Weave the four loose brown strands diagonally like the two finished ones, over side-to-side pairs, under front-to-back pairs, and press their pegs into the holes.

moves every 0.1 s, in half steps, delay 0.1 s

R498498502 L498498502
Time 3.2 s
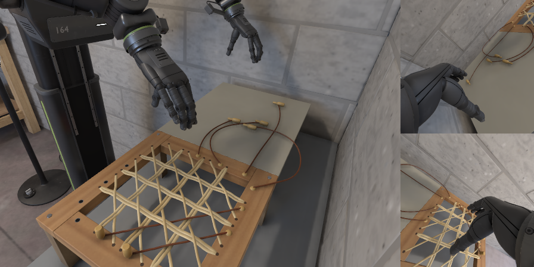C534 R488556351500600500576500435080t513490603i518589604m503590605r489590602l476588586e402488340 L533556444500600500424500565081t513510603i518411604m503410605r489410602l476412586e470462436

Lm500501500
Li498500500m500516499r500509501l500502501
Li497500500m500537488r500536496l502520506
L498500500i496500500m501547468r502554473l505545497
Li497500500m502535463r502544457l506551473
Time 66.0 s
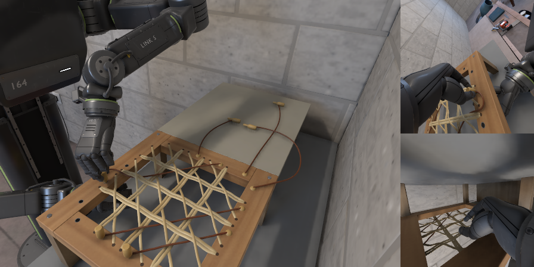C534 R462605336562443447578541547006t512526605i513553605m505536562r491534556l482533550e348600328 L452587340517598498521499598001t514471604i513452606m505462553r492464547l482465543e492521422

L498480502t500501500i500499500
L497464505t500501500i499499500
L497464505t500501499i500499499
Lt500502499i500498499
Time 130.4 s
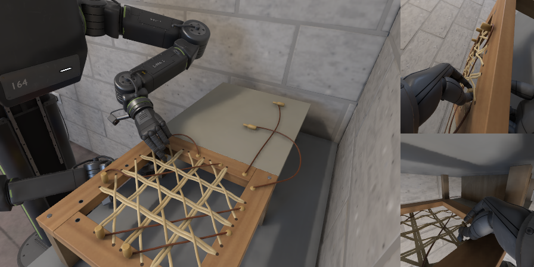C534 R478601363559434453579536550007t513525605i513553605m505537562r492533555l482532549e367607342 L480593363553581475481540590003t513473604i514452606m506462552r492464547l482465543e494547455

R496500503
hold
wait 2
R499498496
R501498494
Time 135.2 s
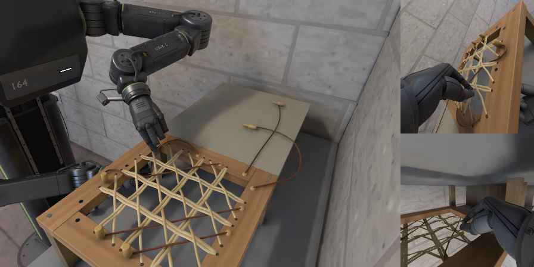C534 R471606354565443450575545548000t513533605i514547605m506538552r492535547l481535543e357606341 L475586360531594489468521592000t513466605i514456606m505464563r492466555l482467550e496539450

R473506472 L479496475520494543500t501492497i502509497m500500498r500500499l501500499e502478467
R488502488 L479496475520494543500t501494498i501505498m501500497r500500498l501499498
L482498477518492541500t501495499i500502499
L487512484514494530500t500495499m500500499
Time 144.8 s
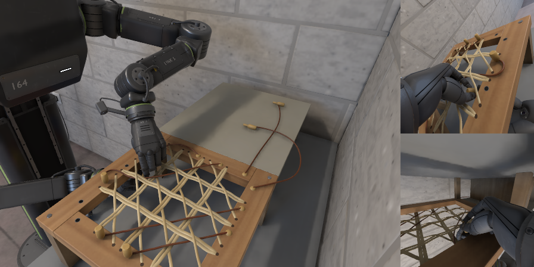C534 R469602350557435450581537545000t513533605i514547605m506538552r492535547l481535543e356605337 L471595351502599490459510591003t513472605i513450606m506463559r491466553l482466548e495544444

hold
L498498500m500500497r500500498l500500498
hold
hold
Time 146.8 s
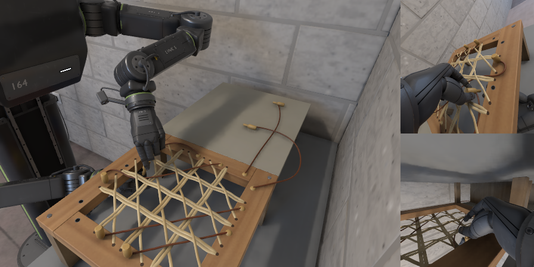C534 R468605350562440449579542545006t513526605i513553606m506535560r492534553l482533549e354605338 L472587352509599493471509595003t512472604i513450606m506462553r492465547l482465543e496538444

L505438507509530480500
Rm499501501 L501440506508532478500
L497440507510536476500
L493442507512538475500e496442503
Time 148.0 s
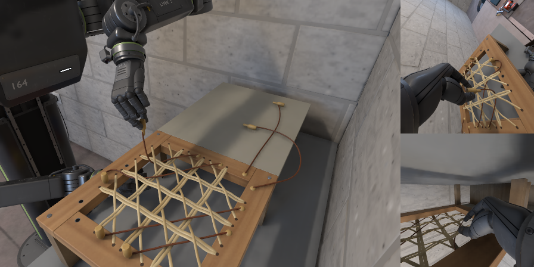C534 R468605350563441449578543546006t513526605i513553606m505536562r492534555l482533550e354605339 L469566356539592494521497598003t512472604i513450606m506462553r492464547l482465543e494515446

L426564516
L436564497
L460556479e497534442
L484548468e498524454
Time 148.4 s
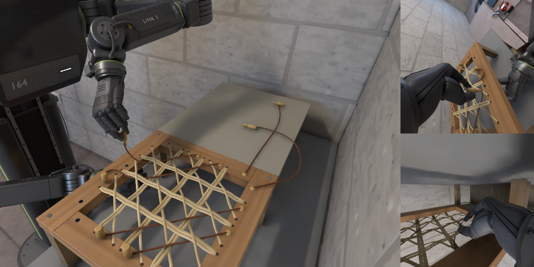C534 R468605350563441449578543546006t513526605i513553606m505536562r492534555l482533550e354605339 L458576358539592495521497598003t513472604i513451606m506462553r492464547l482465543e495521440

L506536466e499520474
L518526476
L518516487
L511508496
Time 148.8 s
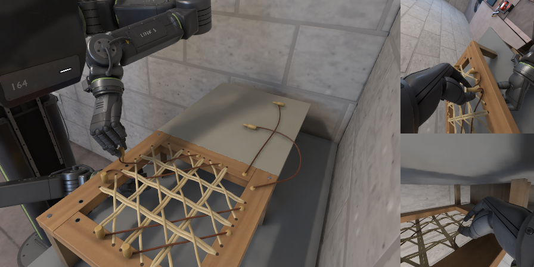C534 R468605350563441449578543546006t513526605i513553606m505536562r492534555l482533550e354605339 L459582353539592495521497598003t513472604i513451606m506462553r492464547l482465543e495525434

hold
hold
hold
hold
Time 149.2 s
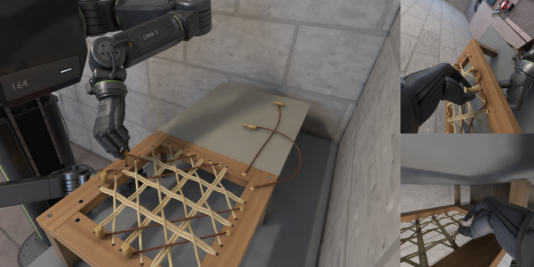C534 R468605350563441449578543546006t513526605i513553606m505536562r492534555l482533550e354606339 L460583353539592495521497598003t513472604i513451606m506462553r492464547l482465543e495526434

L498502502495500493500
L496504503492500487500
L496508503
L496508503t501491497
L498508502
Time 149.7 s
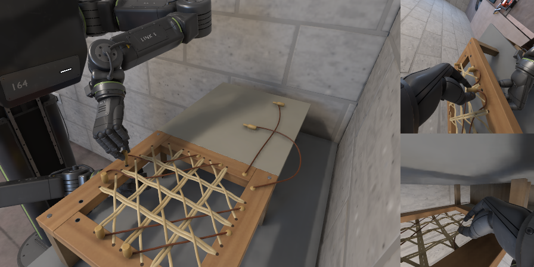C534 R468605350563441449578543546006t513526605i513553606m505536562r492534555l482533550e354606339 L460584353543590492521499598003t513472604i513451606m506462553r492464547l482465543e495527434

L498506502
L500504500502500510500
L500500500504500522500
L502498500505500530500
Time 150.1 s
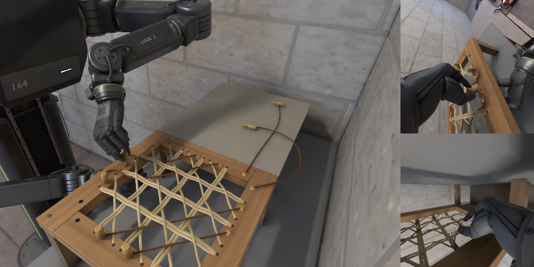C534 R468605350563441449578543546006t513526605i513553606m505536562r492534555l482533550e354606339 L460585353543590492521499598003t513472604i513451606m506462553r492464547l482465543e495528434

L504498501506500533500
L504498501506500533500
L504498501506500533500e502492524
L502496500504500524500
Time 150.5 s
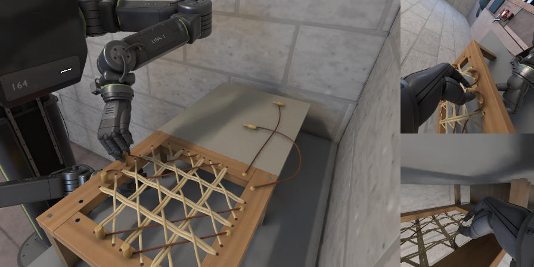C534 R468605350563441449578543546006t513526605i513553606m505536562r492534555l482533550e354606339 L460585353527596495521499598003t513472604i513451606m506462553r492464547l482465543e496528439

hold
hold
hold
hold
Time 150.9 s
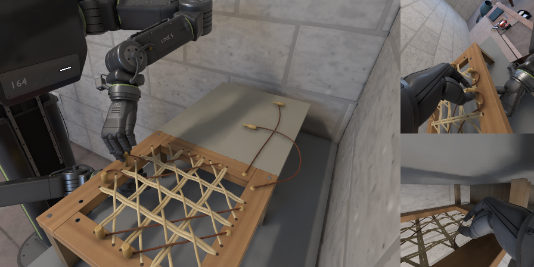C534 R468605350562441449578543546006t513526605i513553606m505536562r492534555l482533550e354604339 L460585353517599497521500598003t513472604i513451606m506462553r492464547l482465543e496527440

L498500500t500488496i502512495
L498504500t501479492i504521491m500500501r500500501l500501501
L498508500t503472487i506528485
L498512500r499500500
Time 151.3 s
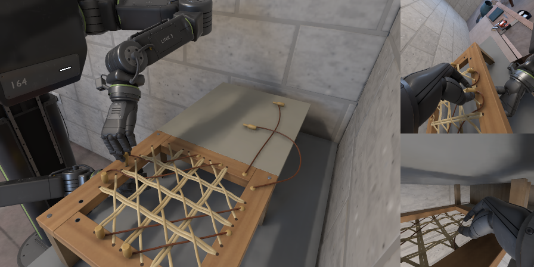C534 R468605350563441449578543546006t513526605i513553606m505536562r492534555l482533550e354604339 L460585353517599497521500598002t512471604i513451605m506462553r492464548l482465543e496527440

L498514502m500500499r500500499l500499499
L498514502t505472487
L498512502r500500499
hold
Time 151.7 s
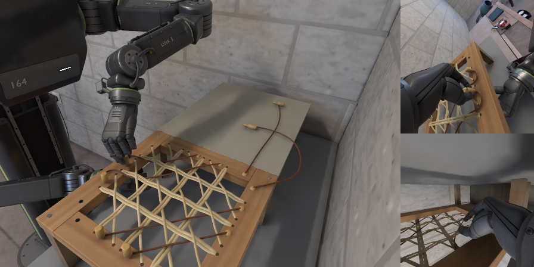C534 R468605350563441449578543546006t513526605i513553606m505536562r492534555l482533550e354604339 L460587353517599497521500598001t511471604i513452605m506462553r492464547l482465543e496528440

hold
L500508500
hold
hold
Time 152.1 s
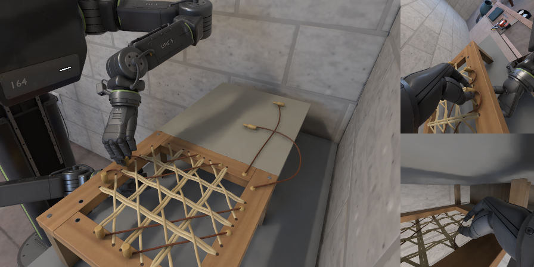C534 R468605350563441449578543546006t513526605i513553606m505536562r492534555l482533550e354604339 L460588353517599497521500598001t512471604i513452605m506462553r491464547l482465542e496529440

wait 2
L498498502t502485494i502515494
L498490502t501500500i500501500
L498474502t500501500i500499500
L498460502t500501500i500499500
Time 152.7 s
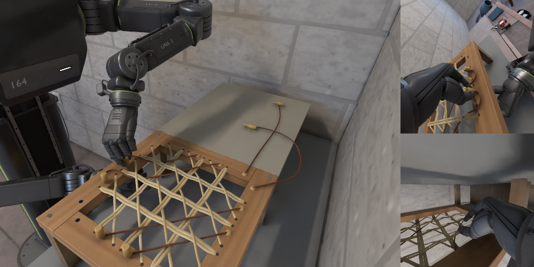C534 R468605350563441449578543546006t513526605i513553606m505536562r492534555l482533550e354604339 L460588353517599497521500598002t512471604i513451606m506462553r491464547l482465542e496529440

L496462503t500502499i500499499
Lt500502500i500498500
Lm500501504r500501504l500501503
Li500498500m500501503r500501503
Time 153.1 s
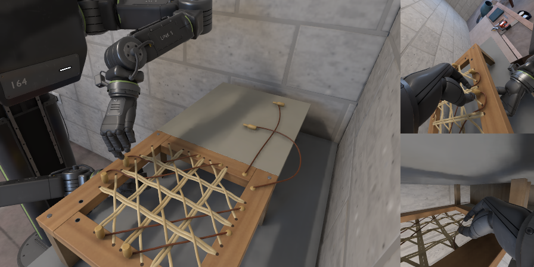C534 R468605350562441449578543546006t513526605i513553606m505536562r492534555l482533550e354604339 L460583353517599497521500598005t512474604i513449605m506462553r491464547l482465542e496526441

Lm499501506r500502505l501502505
Lt501500500m499500504r500500503l500501502
L498500502t501495500i500505500m499500506r500501505l501501504
L500502502m500500504
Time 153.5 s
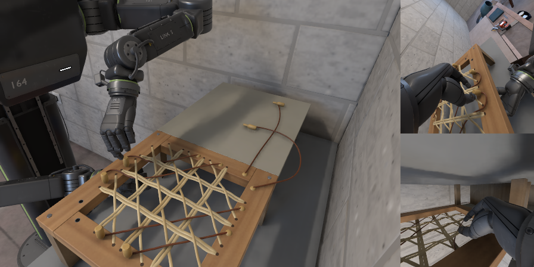C534 R468605350563441449578543546006t513526605i513553606m505536562r492534555l482533550e354604339 L460582353517599497521500598007t512474604i513447605m505464558r492466552l482467547e496526441

Li500506500
Lt500496500i501506500
L498500500t500496500i501506500
L498502500t500496500i501505499
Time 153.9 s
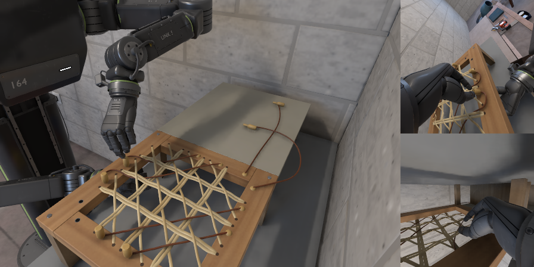C534 R468605350563441449578543546006t513526605i513553606m505536562r492534555l482533550e354604339 L460583353517599497521500598000t513469604i513453606m505464562r492466555l482467550e496526441

L498504500t500496500
L498508500t500499499i500503499
L498510500t500495499i500503499m500500499r500500499l500500499
L498512500
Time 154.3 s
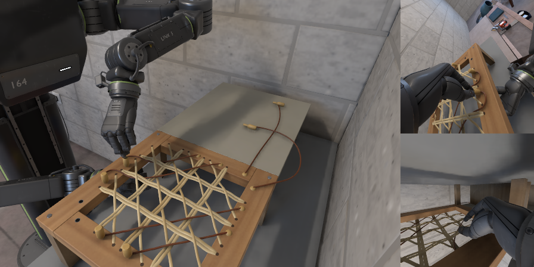C534 R468605350563441449578543546006t513526605i513553606m505536562r492534555l482533550e354604339 L460584353517599497521500598000t513468605i514458605m505464562r492466555l482467550e496527441

L498514500t500493499i500504499m500500498r500500498
L498520502t500495499i500501500l500500499
L498524502t500496499
Lt501493498i501503499
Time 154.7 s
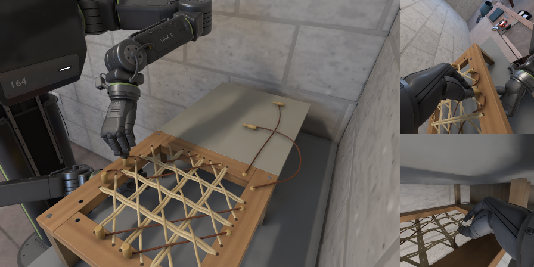C534 R468605350562441449578543545006t513526605i513553606m505536562r492534555l482533550e354604339 L460584353517599496521500598000t512468605i514459605m505464560r492466554l482467549e496527441

Lt500495499i500501500m500500501r500500501l500500501
Lt501487496i502511496m500500499r500499499l500500499
Lt501488496i502509496m500500498
Lt501496499i500498501m500500499
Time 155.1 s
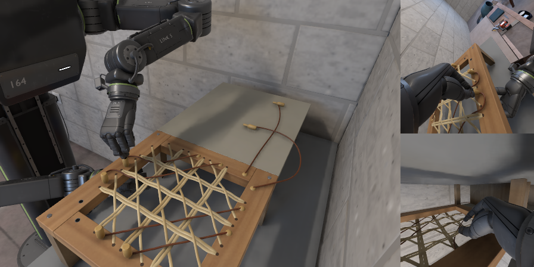C534 R468605350562441449578543545006t513526605i513553606m505536562r492534555l482533550e354604339 L460584353517598495521501598000t512468606i514460605m505464561r492466554l482467548e496528441

R506500499 L503520504t501496499i500499500m500500501r500500501l501500501
R533500494496502501500 L503498504t502488496i500511495m500500501r500501500l501500500
R567498486494504503500 L504472501500498500500t503490497m500500499
R590498479492506503500e576518525 L520446511496486503500t503496498i501508497m500500499
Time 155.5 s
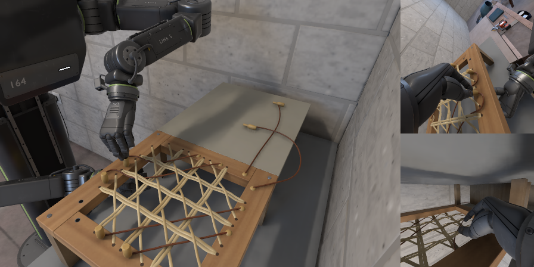C534 R469605350562441449578543545006t513526605i513553606m505536562r492534555l482533550e355605339 L459585353517599496521500598000t510465604i514456606m505464560r492466553l482467548e496528440

R598496480492508503500 L535430522494474503500t503505500i500495500m500500502r500500501l500500501e497458541
R598496482491508504500 L548442538495464505500t503510500i499487501m500500503r500500502e496470556
R598496480491506504500 L555466543495458505500t502510500m500500503
R600498478492506503500 L561488546495454507500i499491500r500500502l500500502
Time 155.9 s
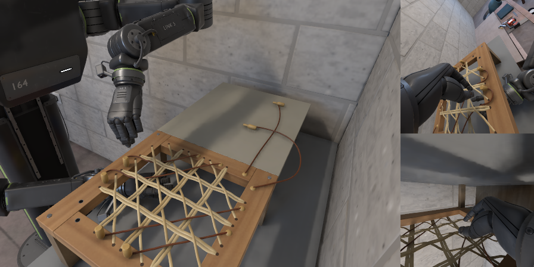C534 R485605347561439449579546540006t513526605i513553606m505536562r492534555l482533550e368607343 L464576356516599496510502599000t512469604i514454605m505464561r492466554l482467548e496523446

R602498477492506503500 L565498545495452507500
R602498477492506503500 L565500545495452507500
R598496478492506503500 L563500545495452507500
R584492481492506501500 L563498545495452507500
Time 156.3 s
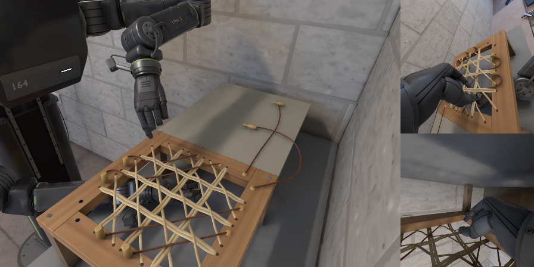C534 R502605343560438450580549535006t513526605i513553606m505536562r492534555l482533550e385605344 L475575363512599497483505598009t513476604i513445605m505464563r492466556l482467550e495524457

R568488485493506495500 L563498545497452507500
R543480492494504489500 L563498545497452505500e490504543
R521474494495502485500 L563500543495452505500e489504539
R506478497497500486500 L563500543495452507500e488504537
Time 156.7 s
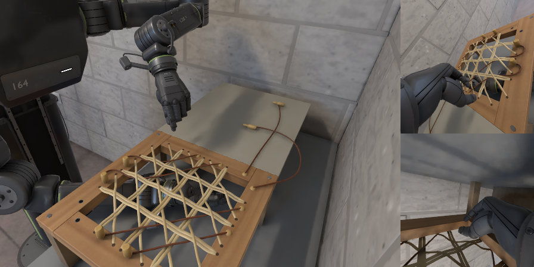C534 R514603341557434451582549530006t513526605i513553606m505536562r492534555l482533550e399601343 L486575371509600497457506590010t513477604i513445605m505464563r492466556l482467550e493526466

L563500545495452507500e488506535
Re504502497 L563498545495452507500e488504535
L563498545495452505500
L563498545497452505500
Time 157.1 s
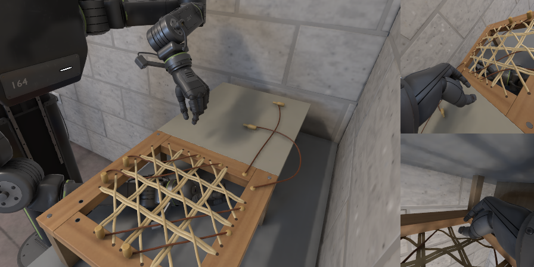C534 R515601340553430452585544529006t513526605i513553606m505536562r492534555l482533550e402598342 L496575378505600496434506575010t513477604i513445605m505464563r492466556l482467550e491527472

L563498545497452507500
L565498545495452507500
L563500545495452507500
L563498543495452505500
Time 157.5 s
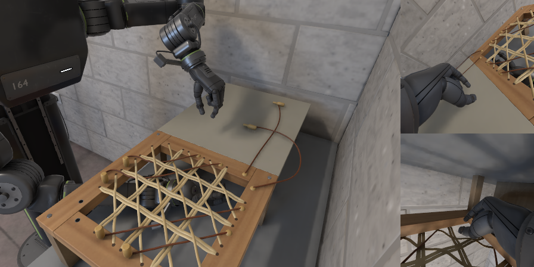C534 R515601340553430452585544529006t513526605i513553606m505536562r492534555l482533550e401599342 L507575386502600495416505554010t513477604i513445605m505464563r492466556l482467550e490528477

L563500545497452505500
L563508543495452505500e497502505
L561520544495454507500e497492505
L559536542495454507500e500492500
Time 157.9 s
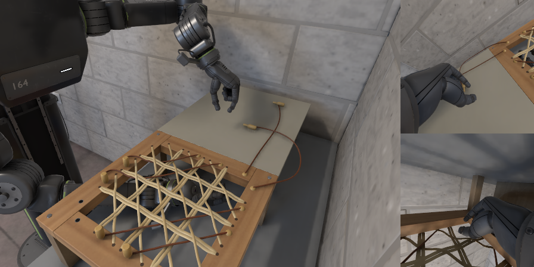C534 R515601340553430452585544529006t513526605i513553606m505536562r492534555l482533550e401599342 L518575393501600492404503529010t513477604i513445605m505464563r492466556l482467550e488528479

L556544541497458505500
L538538528498470502500
L519522515
hold
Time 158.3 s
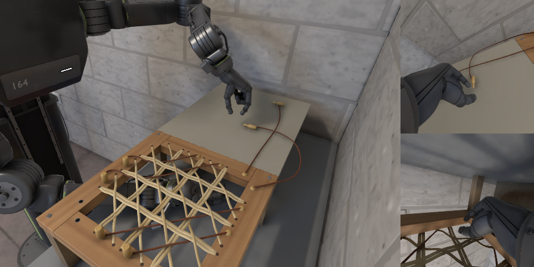C534 R515601340553430452585544529006t513526605i513553606m505536562r492534555l482533550e401599342 L528581400499599490400500506010t513477604i513445605m505464563r492466556l482467550e488528480

hold
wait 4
L498496498
hold
hold
